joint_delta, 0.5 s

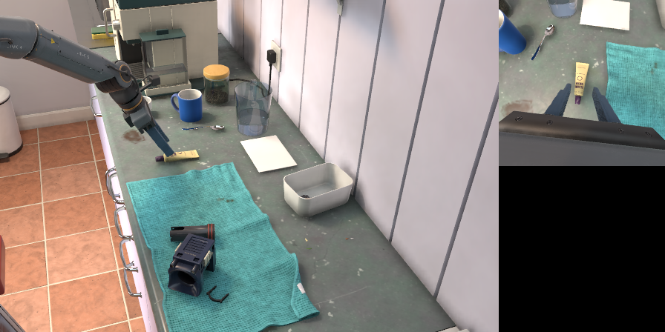R joints -35 16 113 -28 31 58, 600 303 61, 45 3 -89, -1 -100 -4, 54. Torso joints 565. Camera 373 -1048 943, 28 77 -58, 94 -33 1

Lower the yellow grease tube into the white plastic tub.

R500541493472470532500
